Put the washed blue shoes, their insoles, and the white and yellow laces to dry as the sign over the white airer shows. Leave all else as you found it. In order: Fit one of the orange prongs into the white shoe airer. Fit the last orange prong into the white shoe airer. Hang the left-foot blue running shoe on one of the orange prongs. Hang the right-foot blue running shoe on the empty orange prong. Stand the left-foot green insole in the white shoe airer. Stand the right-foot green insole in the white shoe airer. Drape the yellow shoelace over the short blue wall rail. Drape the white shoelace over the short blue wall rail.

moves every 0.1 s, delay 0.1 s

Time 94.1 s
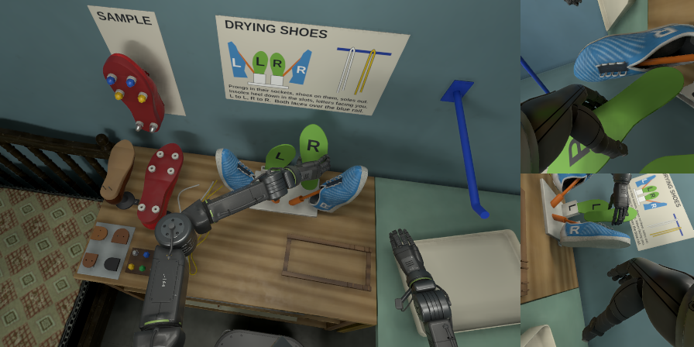C562 R605749317532576556451463579081t513489603i518588605m504590605r489590602l476588586e615738203 L541734386520542589402503520068t513499605i518418606m504418605r490416602l477420590e447710314

L503508520514496500500
L502506511509497500500
hold
hold
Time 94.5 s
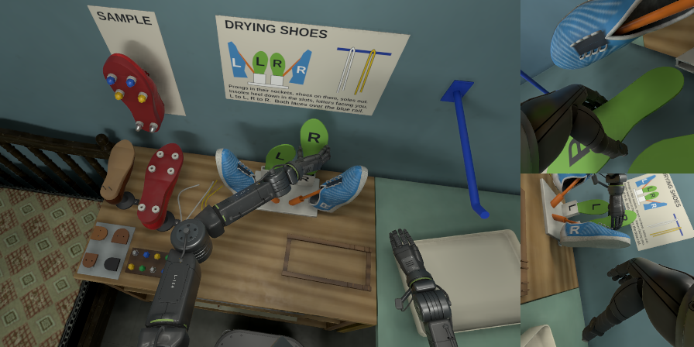C562 R605749317532576556451463579081t513489603i518588605m504590605r489590602l476588586e614738203 L543736396515525596401500515068t513499605i518418606m504418605r490416602l477420590e456718311

hold
hold
L498502498502499500500i499501501r501502500
L497504497504499500500
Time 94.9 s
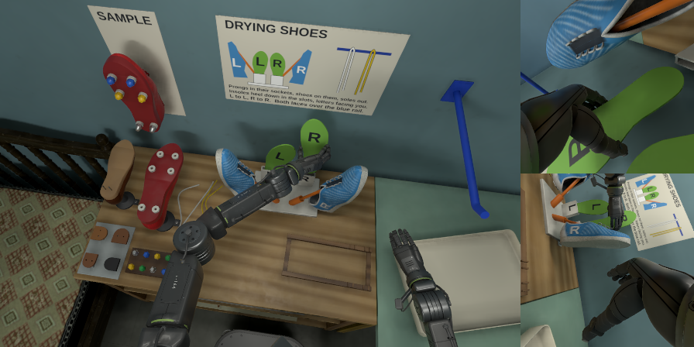C562 R605749317532576556451463579081t513489603i518588605m504590605r489590602l476588586e614738203 L543736396514524596401500515069t513499605i518418606m504418605r490416602l477420590e456719311

L497507496506498500500
L496509496508498500500
L496511497509497500500
L495512497508497500500
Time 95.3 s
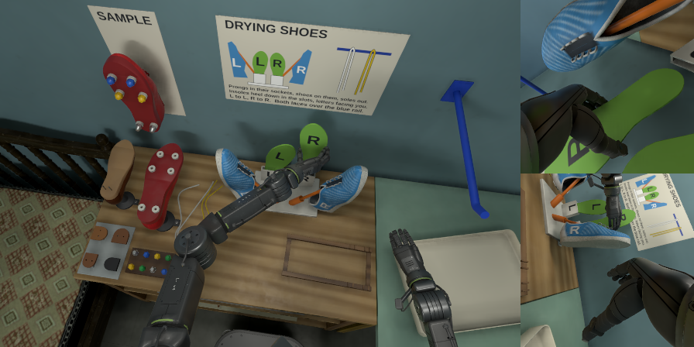C562 R605749317532576556451463579081t513489603i518588605m504590605r489590602l476588586e615738203 L542739395512517598401499513069t513499605i517417606m504418605r490415602l477420590e457727308

L496513498
L497512498503499500500
L498510499
L498508499
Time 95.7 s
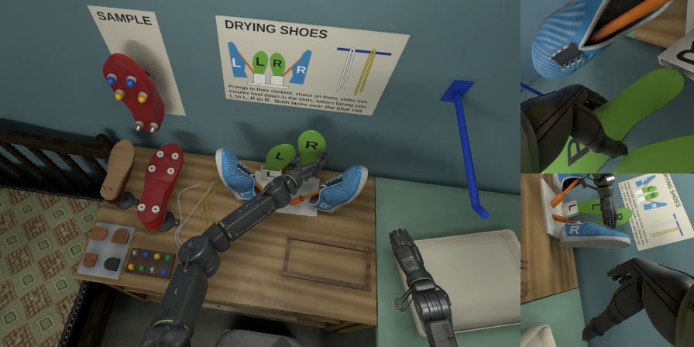C562 R605749317532576556451463579081t513489603i518588605m504590605r489590602l476588586e615738203 L541743395510511599401498510069t513499605i517417606m504418605r490415602l477420590e458733305

hold
hold
hold
hold
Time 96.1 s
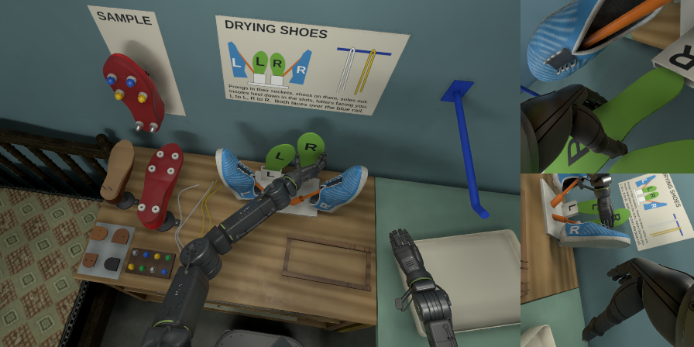C562 R605749317532576556451463579081t513489603i518588605m504590605r489590602l476588586e615738203 L541745395510511599401498510069t513499605i517417606m504418605r490415602l477420590e459734304

L499504498i500503501r500503501
L499510497501500500500
L499518496502500500500
L499523496503500500500
L499527496
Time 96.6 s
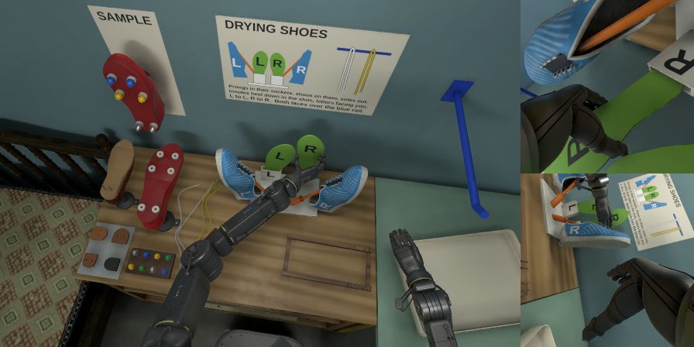C562 R605749317532576556451463579081t513489603i518588605m504590605r489590602l476588586e615738203 L541748395510510599401498510069t513499605i517417606m504418605r490415603l477420590e459736303

L498528497502499500500
L499528498
L499527498
L499522499500500500500
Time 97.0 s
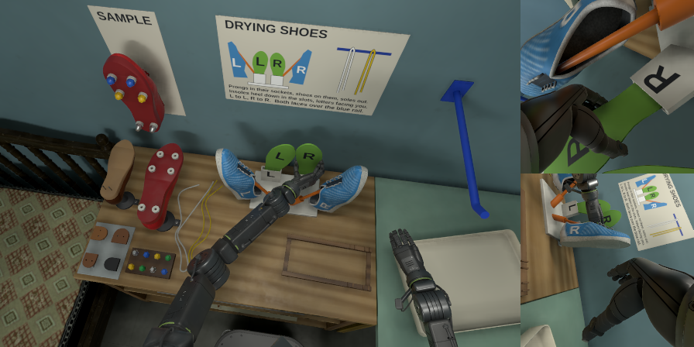C562 R605749317532576556451463579081t513489603i518588605m504590605r489590602l476588586e615738203 L541759394509508599400497509069t513499605i517417606m504418605r490415603l477420590e465743297

L499517499
hold
L498504498
hold
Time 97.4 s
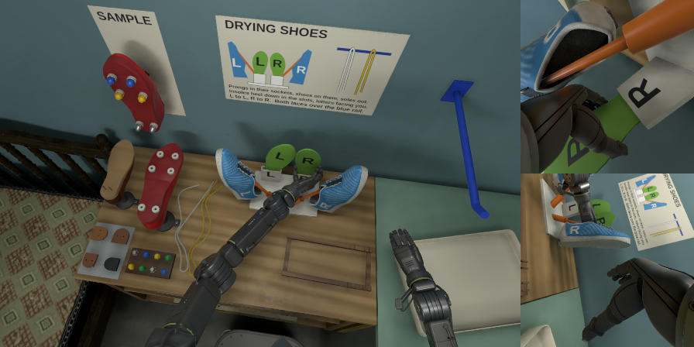C562 R605749317532576556451463579081t513489603i518588605m504590605r489590602l476588586e615738203 L541764394509508599401497510069t512499605i517417606m504418605r490415603l477420590e468743296

hold
hold
Lt500495500m500502500r500501500
Lt500498500i500501500m500501500
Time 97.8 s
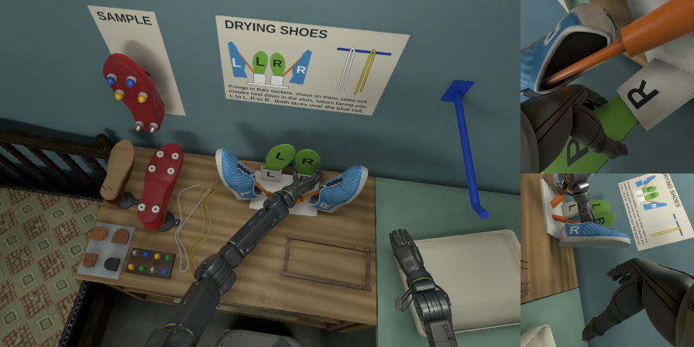C562 R605749317532576556451463579081t513489603i518588605m504590605r489590602l476588586e615738203 L541764394509508599401497510069t512499605i517417606m503418605r490415603l477420590e468743296

Lt500501500i500499500m500499500r500499500
Lm500498500r500499500l500499499
Lt500501500i500498499m500498500r500498500l500498499
Lt500501501m500497500r500497500l500497499
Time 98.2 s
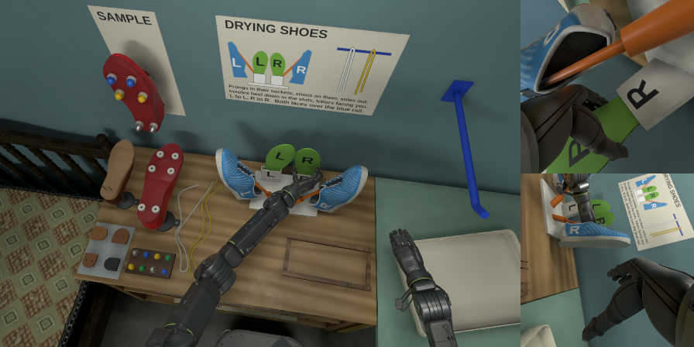C562 R605749317532576556451463579081t513489603i518588605m504590605r489590602l476588586e615738203 L541764394509508599401497510073t512502604i517416606m503417605r490414602l477420590e468743296

Lt501507499i500498499m500494500r500497500l500494497
Lt501509498i501495498l500493496
Li501493498r500498500
Lt500503499
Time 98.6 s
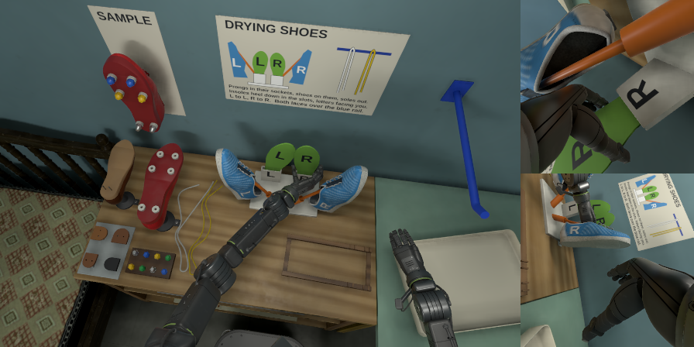C562 R605749317532576556451463579081t513489603i518588605m504590605r489590602l476588586e615738203 L541765394509508599401497510081t512509603i517417606m503411605r489411602l477414587e468743296

hold
hold
hold
hold
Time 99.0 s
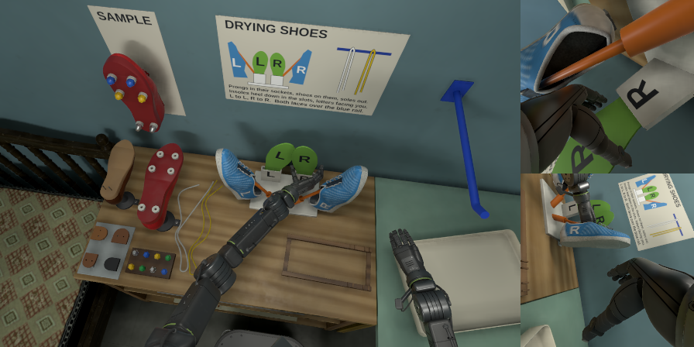C562 R605749317532576556451463579081t513489603i518588605m504590605r489590602l476588586e615738203 L541764394509508599401497510081t512510603i518411604m503411605r489410602l477413586e468743296

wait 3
L498499498
L497499497
L493498492
L488496488
L482492483498499499500
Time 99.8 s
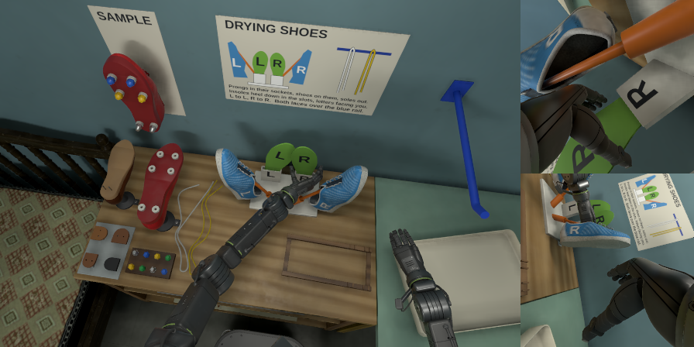C562 R605749317532576556451463579081t513489603i518588605m504590605r489590602l476588586e615738203 L540764393509508599400497510081t512510603i518411604m503411605r489410602l477413586e466744296

L477488480495498499500
L472479479491497498500
L467471480488496497500
L461464480486495497500
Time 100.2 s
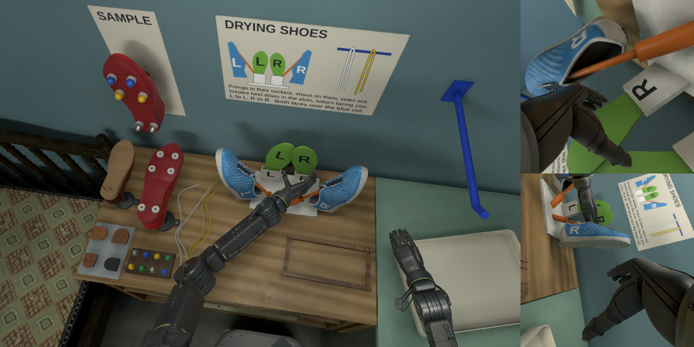C562 R605749317532576556450463578081t513489603i518588605m504590605r489590602l476588586e615738203 L532760386507515599400499507081t512510603i518411604m503411605r489410602l477413586e453748295

L457462478487494497500
L453463475488494497500
L451465472490494496500
L449470470490494496500
